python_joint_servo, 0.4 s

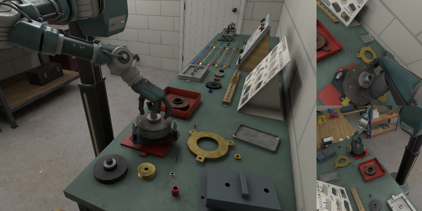R joints 88 84 -118 127 39 -40 56, 424 -272 124, -1 1 -100, 98 19 -1, 73, tips 15 3 124, 24 91 126, 6 90 126, -10 40 66, -22 39 60. Torso joints 825. Base. Camera 713 -848 534, -37 78 -51, 91 42 -2
arm.servo_j([1.537, 1.473, -2.059, 2.215, 0.674, -0.699, 0.972])
arm.gripper.move(0.073)
arm.move_thumb(0.015, 0.003, 0.124)
arm.move_index(0.024, 0.091, 0.126)
arm.move_middle(0.006, 0.090, 0.126)
arm.move_ring(-0.010, 0.040, 0.066)
arm.move_little(-0.022, 0.039, 0.060)
torso.move(0.825)
base.move(0.000, 0.000, 0.000)

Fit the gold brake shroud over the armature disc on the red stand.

arm.servo_j([1.548, 1.481, -2.049, 2.224, 0.700, -0.711, 0.952])
arm.move_index(0.024, 0.090, 0.126)
arm.move_little(-0.021, 0.039, 0.060)
